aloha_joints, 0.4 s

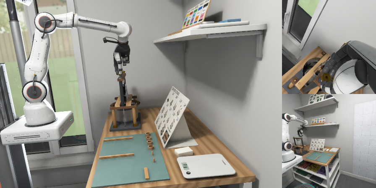R joints -16 11 92 9 95 -123, 501 266 405, -2 0 -100, -22 98 0, 20, tips 21 42 177, 34 84 178, 9 84 178, -14 61 79, -31 59 72. Torso joints 586. Base. Camera 589 -1141 554, 3 98 -21, 100 -5 -8
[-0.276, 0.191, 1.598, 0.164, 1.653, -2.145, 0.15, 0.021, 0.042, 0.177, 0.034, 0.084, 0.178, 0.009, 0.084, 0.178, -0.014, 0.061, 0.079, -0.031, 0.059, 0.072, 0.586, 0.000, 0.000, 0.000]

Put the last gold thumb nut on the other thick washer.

[-0.276, 0.200, 1.594, 0.165, 1.650, -2.144, 0.04, 0.024, 0.060, 0.173, 0.032, 0.075, 0.175, 0.008, 0.077, 0.175, -0.014, 0.061, 0.079, -0.030, 0.059, 0.072, 0.586, 0.000, 0.000, 0.000]
